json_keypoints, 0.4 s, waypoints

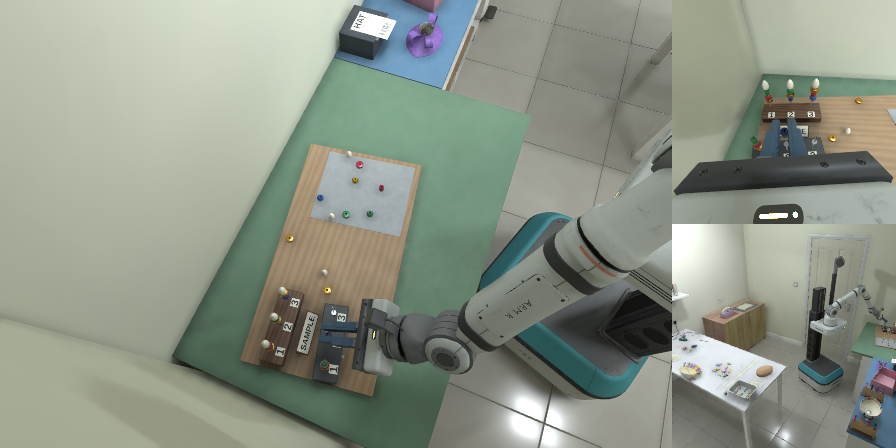R 398 663 126, 71 46 -54, 55 -84 0, 10. Camera 275 721 900, 30 -26 -92, -73 -68 -5
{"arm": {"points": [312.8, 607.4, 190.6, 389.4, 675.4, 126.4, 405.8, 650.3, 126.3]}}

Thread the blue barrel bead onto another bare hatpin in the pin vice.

{"arm": {"points": [312.7, 607.6, 167.3, 392.0, 671.4, 103.1, 403.0, 654.6, 103.0]}}
